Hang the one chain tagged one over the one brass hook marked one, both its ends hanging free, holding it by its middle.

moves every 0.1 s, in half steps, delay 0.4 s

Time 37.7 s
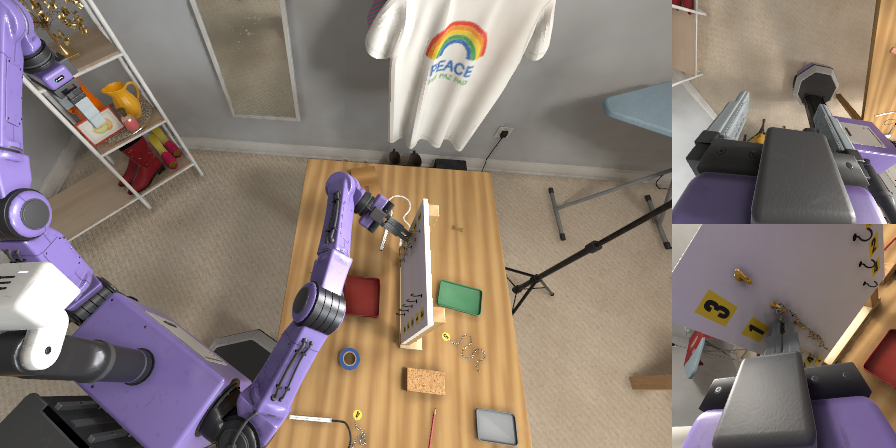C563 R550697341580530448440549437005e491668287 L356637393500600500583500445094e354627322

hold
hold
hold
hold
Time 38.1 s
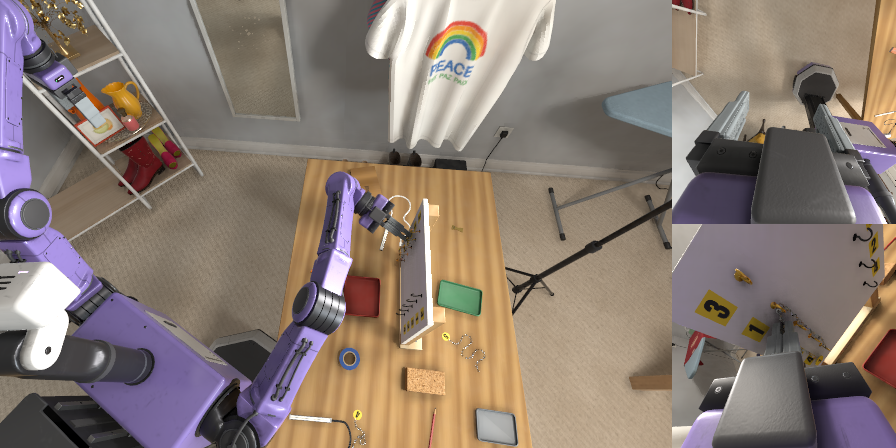C563 R550697341580530448440549437005e491668287 L356637393500600500583500445094e354627322

hold
R500500500500500500510
hold
hold
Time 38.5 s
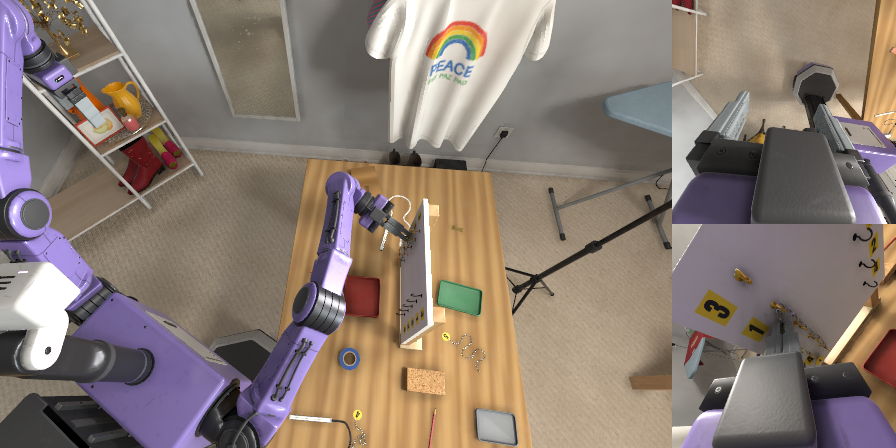C563 R550697341580530448440549437005e491668287 L356637393500600500583500445094e354627322

hold
hold
R494500501
R486500501
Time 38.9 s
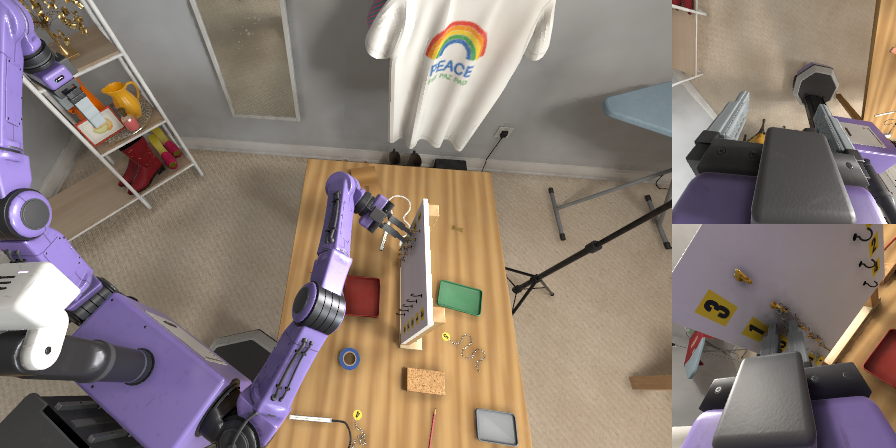C563 R550697341580530448440549437015e491668287 L356637393500600500583500445094e354627322

R476500502
R468498503500500500511
R456496506
R445492509500500500537
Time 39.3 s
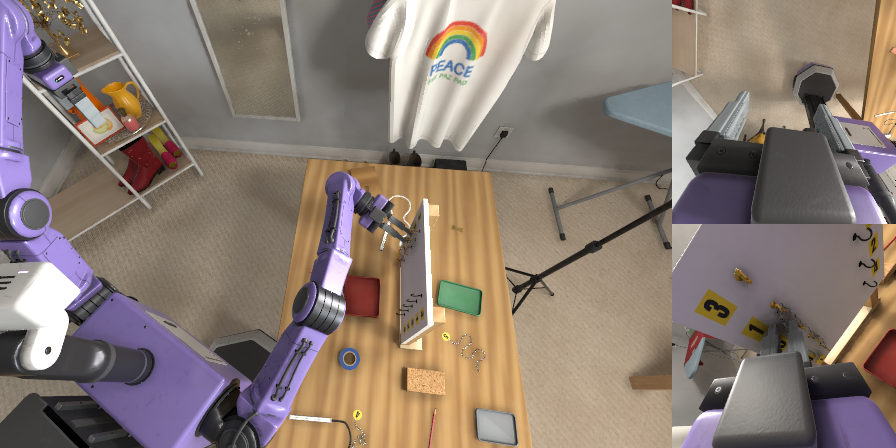C563 R549697341580530448440549437015e491668288 L356637393500600500583500445094e354627322

R423482515
R401474521500500500530
R391466521e423468519
R391466521500500500509
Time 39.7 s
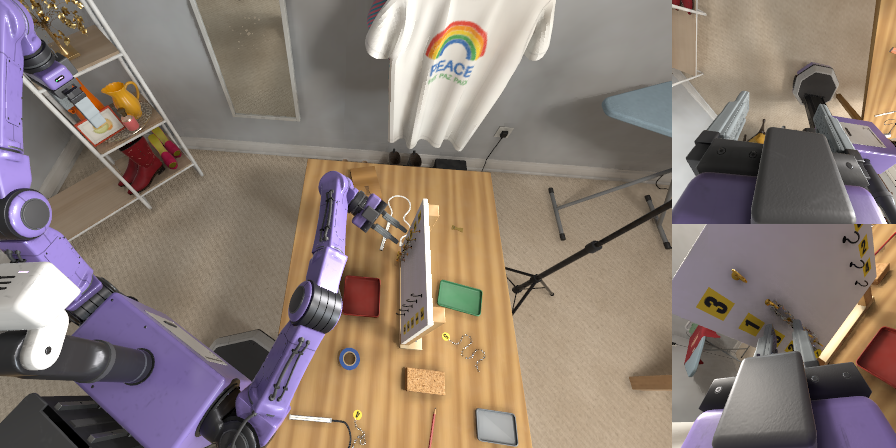C563 R543697341580530448440549437055e489666288 L356637393500600500583500445094e354627322

R411470518
R433478514
R460488507
R480494504
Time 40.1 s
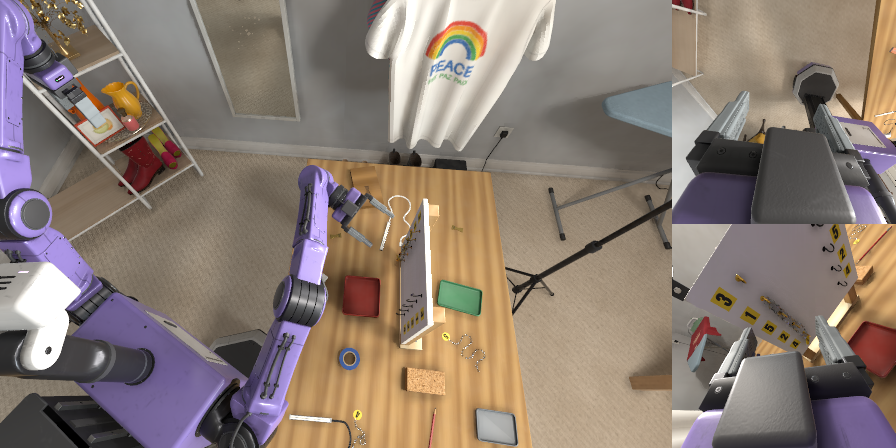C563 R528692345580530448441549436094e479661291 L356637393500600500583500445094e354627322

hold
hold
hold
hold
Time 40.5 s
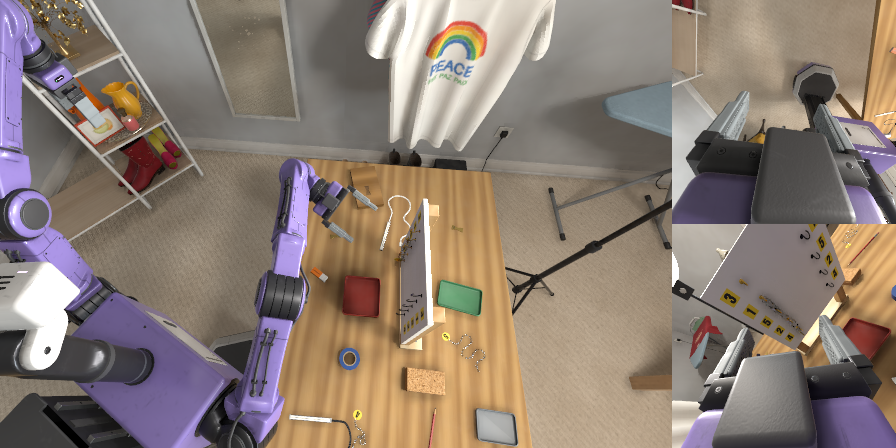C563 R519690346580530448441549436094e473660292 L356637393500600500583500445094e354627322

hold
hold
hold
hold
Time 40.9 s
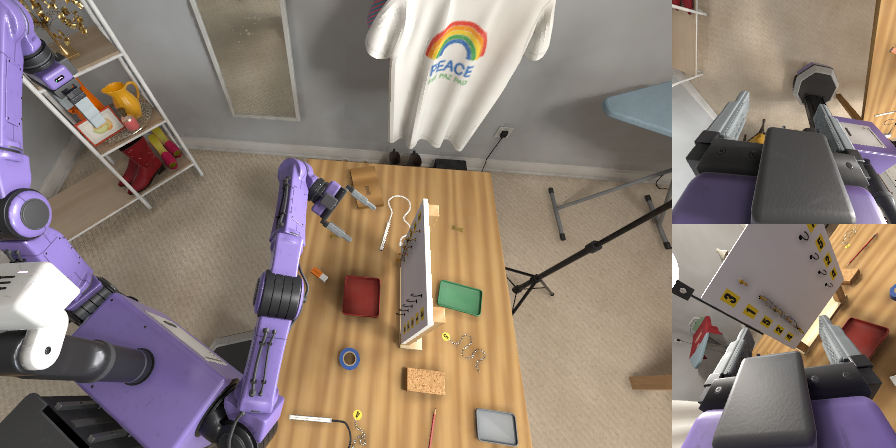C563 R519690347580530448440549436094e472660292 L356637393500600500583500445094e354627322

hold
hold
hold
hold
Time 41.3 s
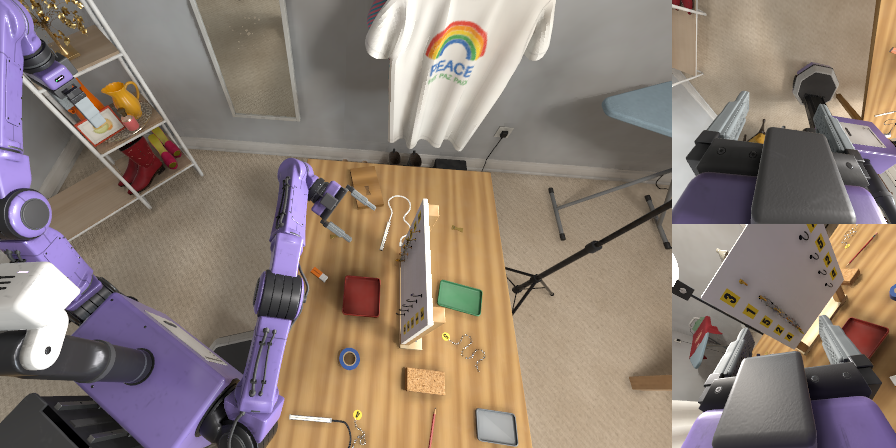C563 R519690347580530448440549436094e472660292 L356637393500600500583500445094e354627322

hold
hold
hold
hold
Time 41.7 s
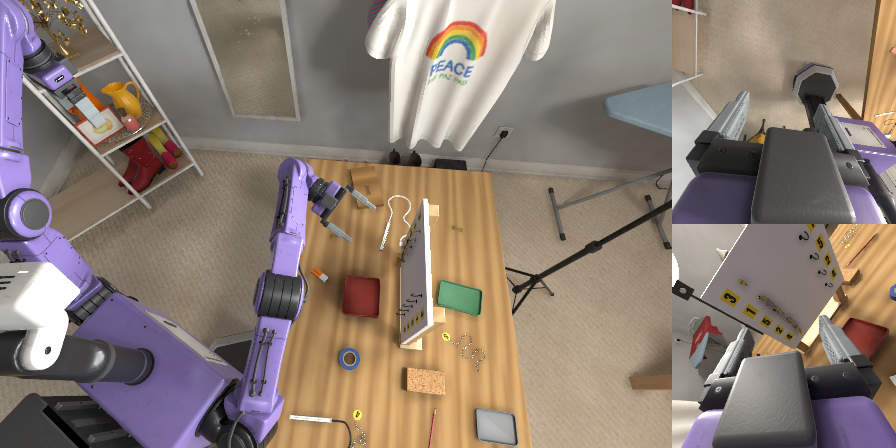C563 R519690347580530448440549436094e472660292 L356637393500600500583500445094e354627322

hold
hold
hold
hold
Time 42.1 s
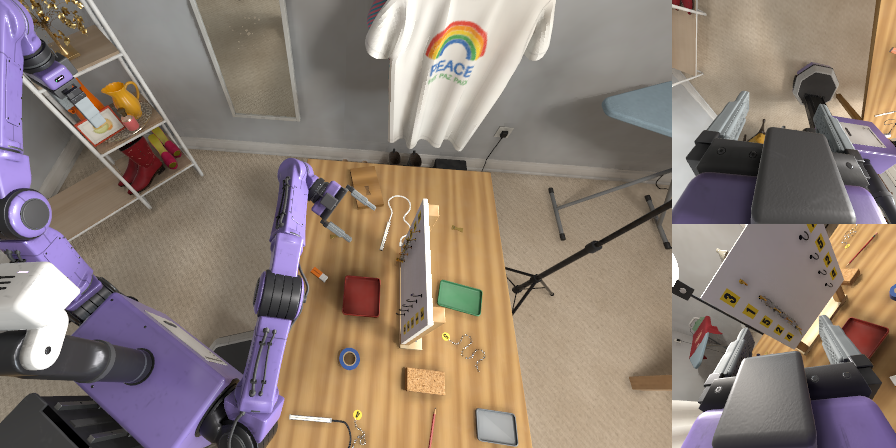C563 R519690347580530448440549436094e472660292 L356637393500600500583500445094e354627322

hold
hold
hold
hold
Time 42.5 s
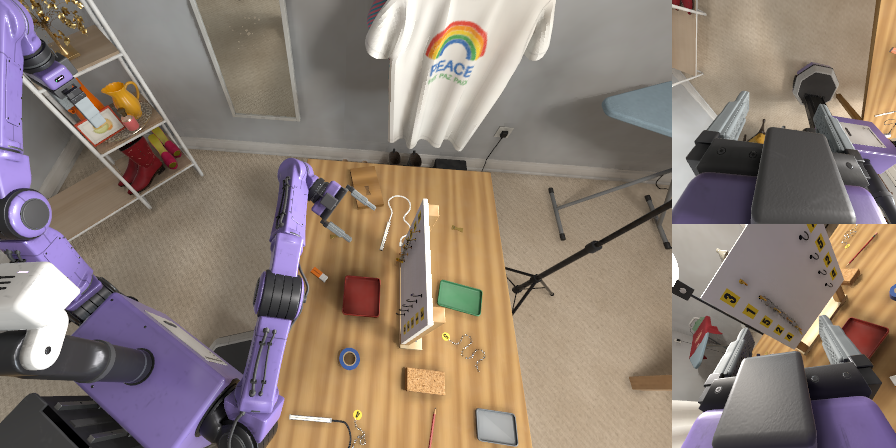C563 R519690347580530448440549436094e472660292 L356637393500600500583500445094e354627322

hold
hold
hold
hold
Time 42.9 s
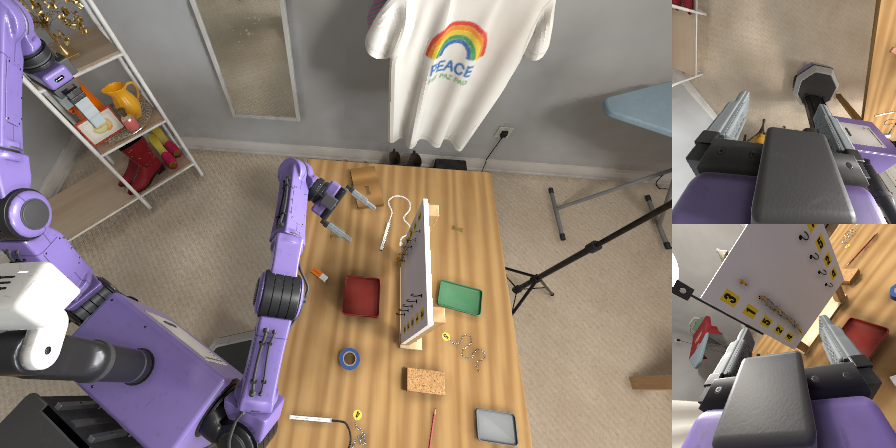C563 R519690347580530448440549436094e472660292 L356637393500600500583500445094e354627322

hold
hold
hold
hold
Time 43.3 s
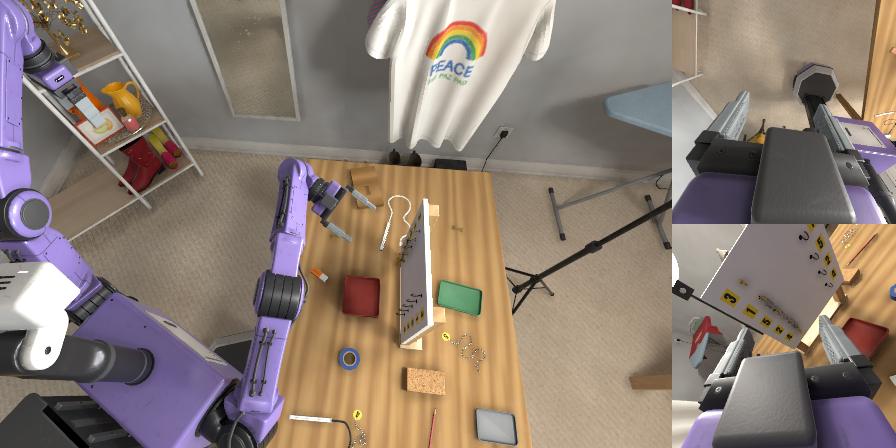C563 R519690347580530448440549436094e472660292 L356637393500600500583500445094e354627322

hold
hold
hold
hold
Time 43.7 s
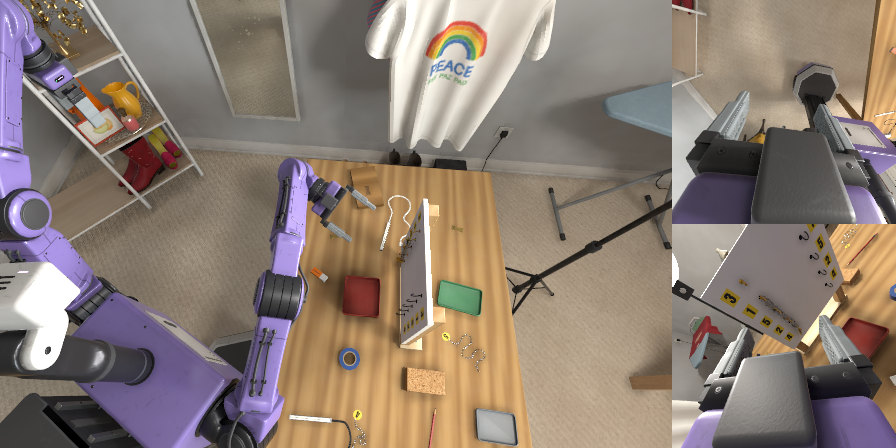C563 R519690347580530448440549436094e472660292 L356637393500600500583500445094e354627322

hold
hold
hold
hold
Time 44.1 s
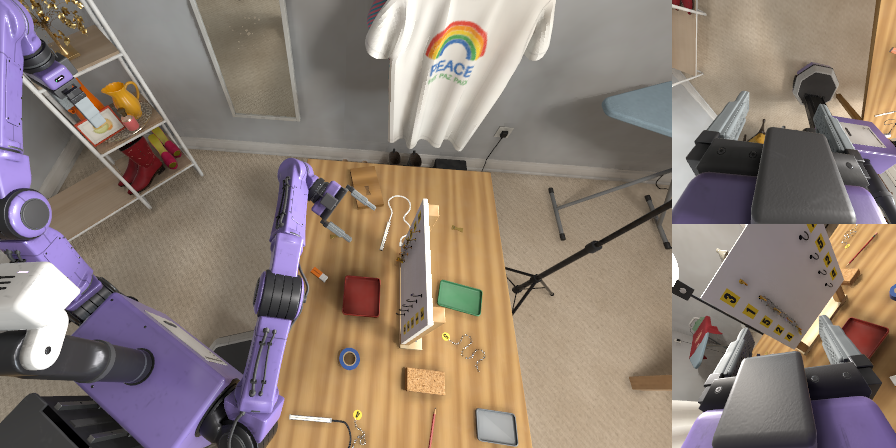C563 R519690347580530448440549436094e472660292 L356637393500600500583500445094e354627322

hold
hold
hold
hold
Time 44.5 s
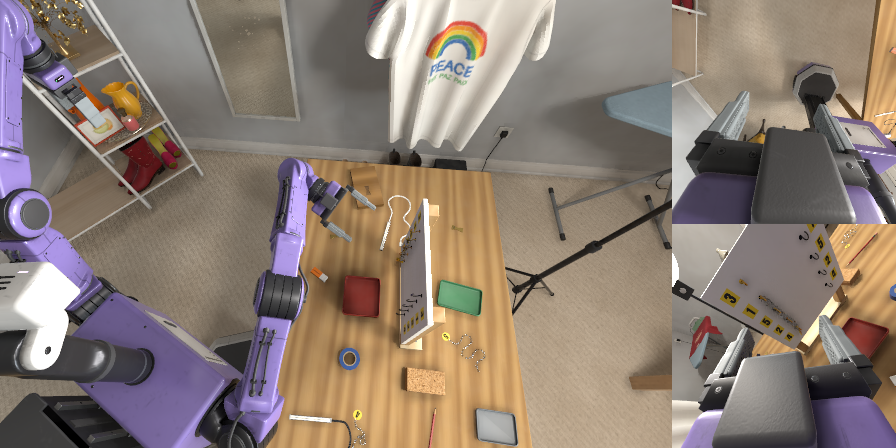C563 R519690347580530448440549436094e472660292 L356637393500600500583500445094e354627322

hold
hold
hold
hold
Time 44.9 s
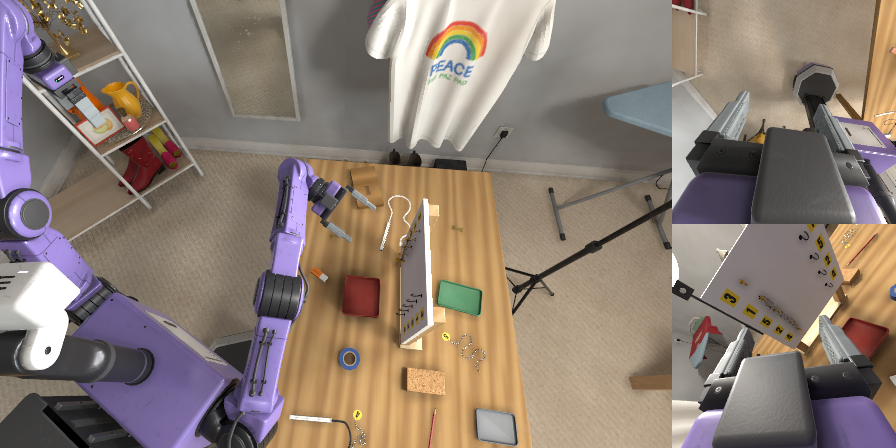C563 R519690347580530448440549436094e472660292 L356637393500600500583500445094e354627322

hold
hold
hold
hold
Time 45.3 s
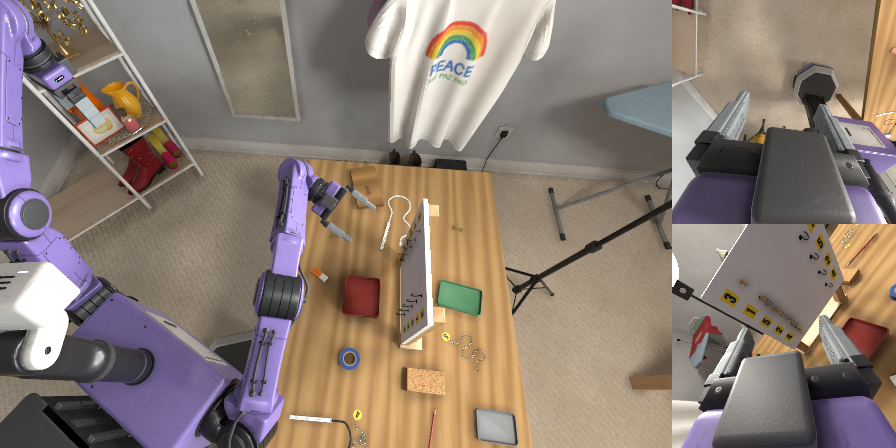C563 R519690347580530448440549436094e472660292 L356637393500600500583500445094e354627322

hold
hold
hold
hold
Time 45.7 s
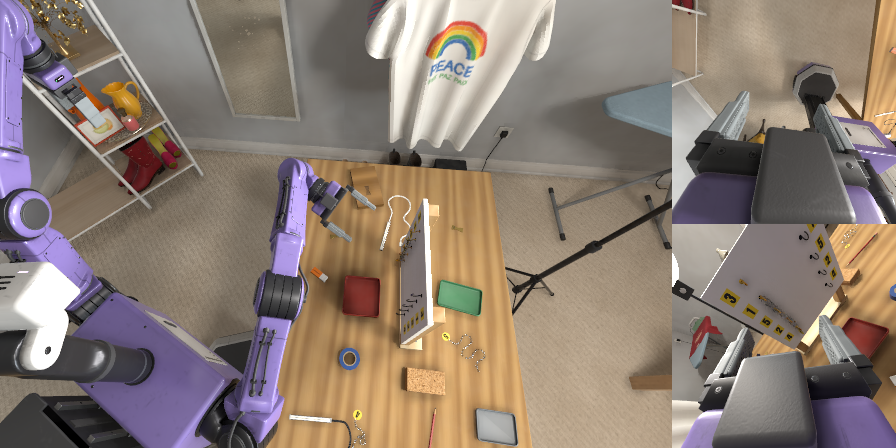C563 R519690347580530448440549436094e472660292 L356637393500600500583500445094e354627322

hold
hold
hold
hold
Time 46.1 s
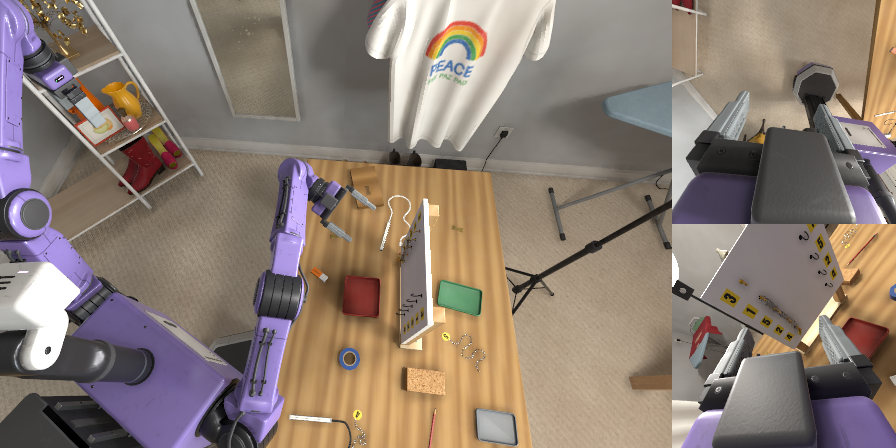C563 R519690347580530448440549436094e472660292 L356637393500600500583500445094e354627322

hold
hold
hold
hold
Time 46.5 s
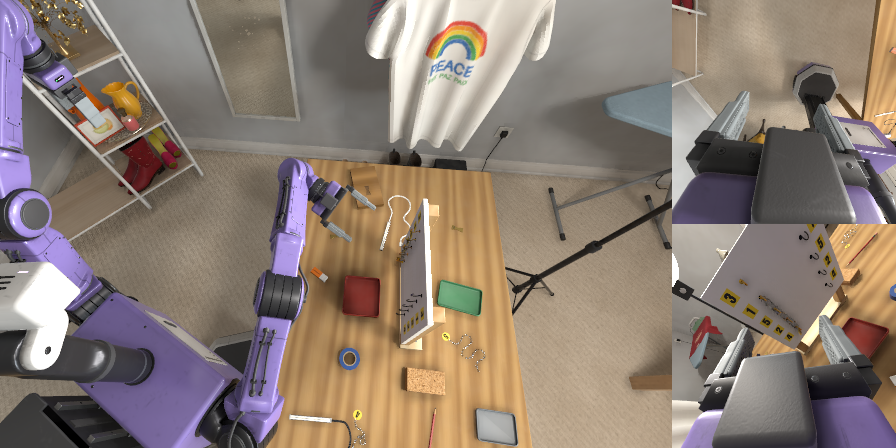C563 R519690347580530448440549436094e472660292 L356637393500600500583500445094e354627322

hold
hold
hold
hold
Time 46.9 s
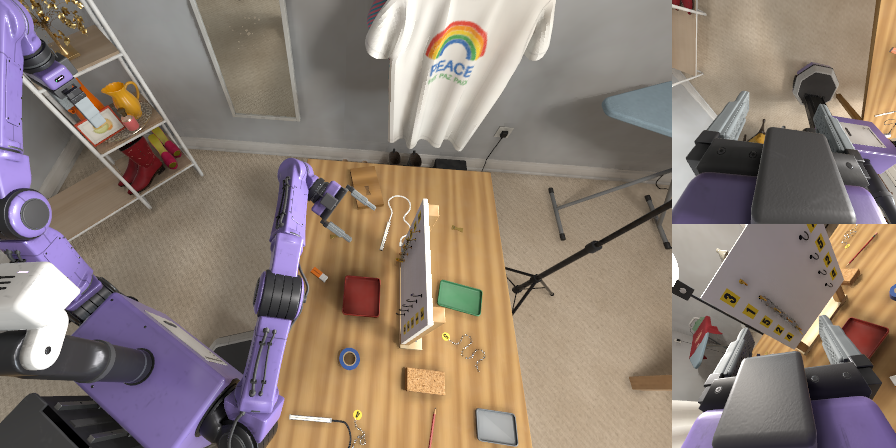C563 R519690347580530448440549436094e472660292 L356637393500600500583500445094e354627322

hold
hold
hold
hold
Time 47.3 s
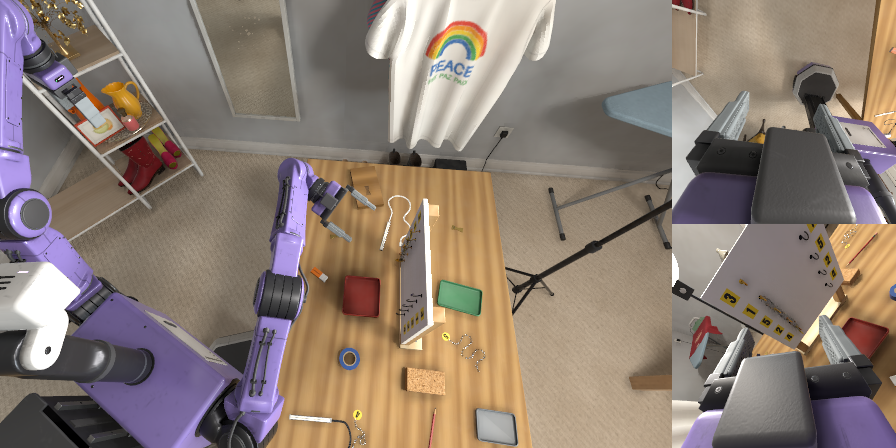C563 R519690347580530448440549436094e472660292 L356637393500600500583500445094e354627322

hold
hold
hold
hold
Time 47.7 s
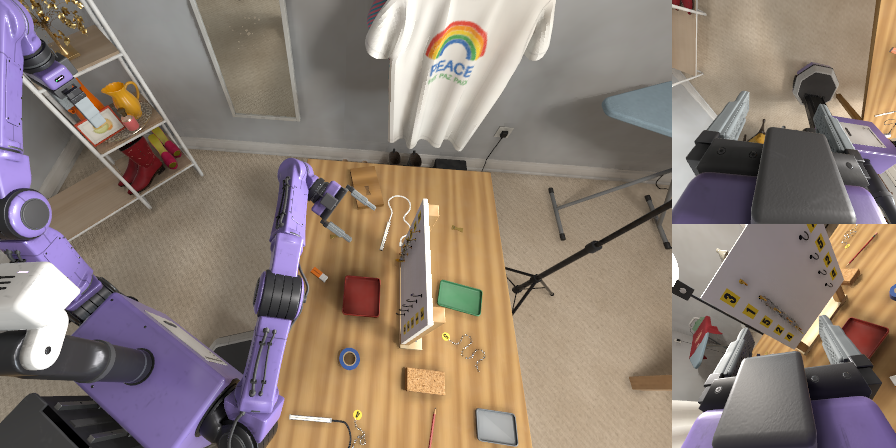C563 R519690347580530448440549436094e472660292 L356637393500600500583500445094e354627322

hold
hold
hold
hold
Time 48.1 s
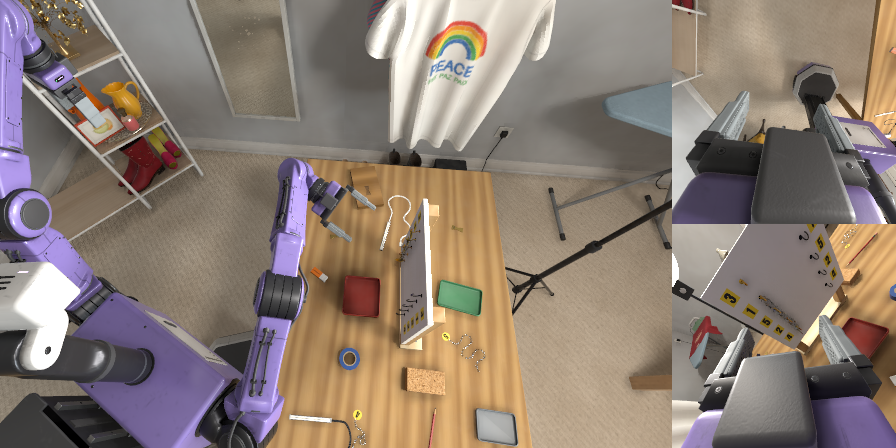C563 R519690347580530448440549436094e472660292 L356637393500600500583500445094e354627322

hold
hold
hold
hold
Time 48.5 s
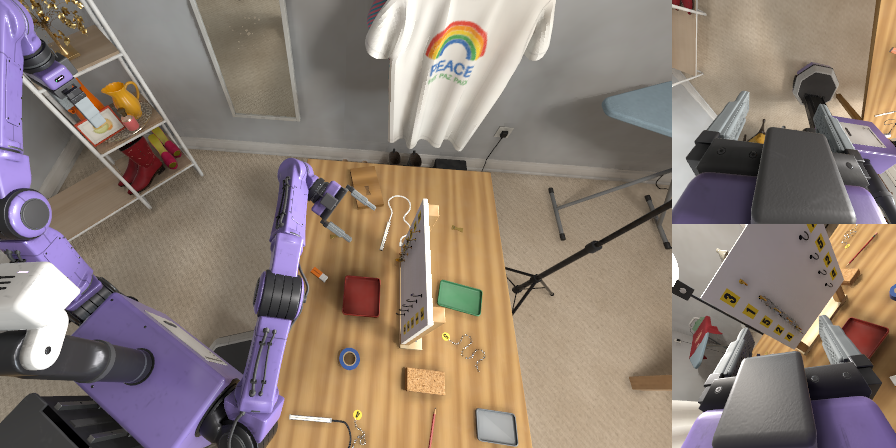C563 R519690347580530448440549436094e472660292 L356637393500600500583500445094e354627322

hold
hold
hold
hold
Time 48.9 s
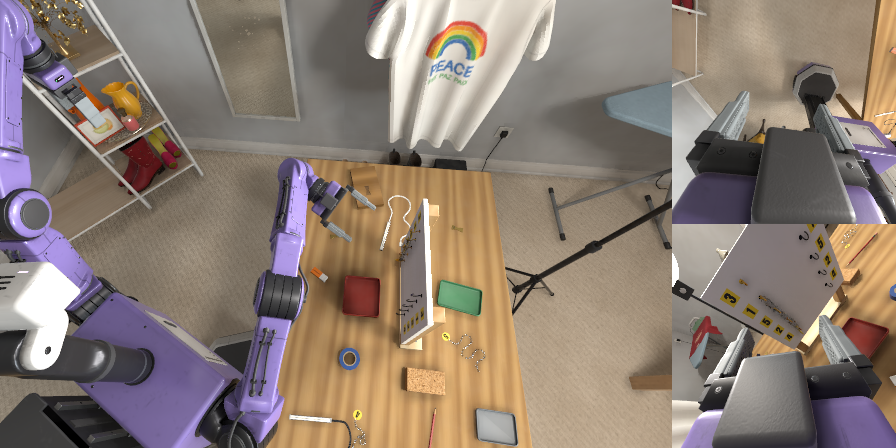C563 R519690347580530448440549436094e472660292 L356637393500600500583500445094e354627322

hold
hold
hold
hold
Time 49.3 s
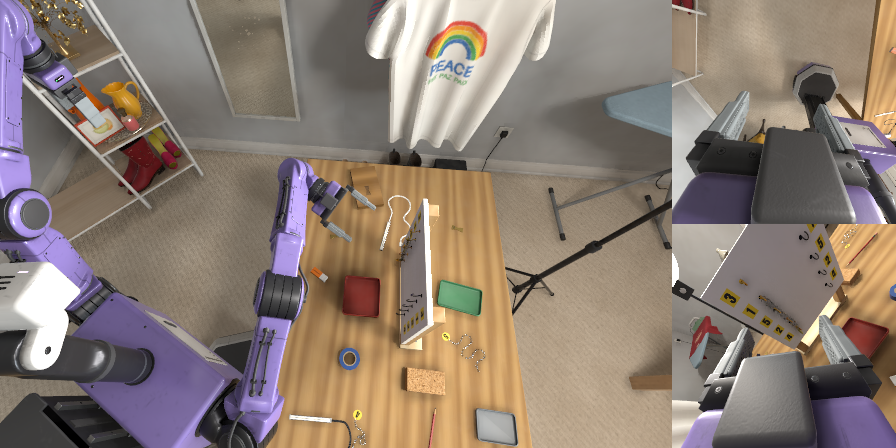C563 R519690347580530448440549436094e472660292 L356637393500600500583500445094e354627322

hold
hold
hold
hold
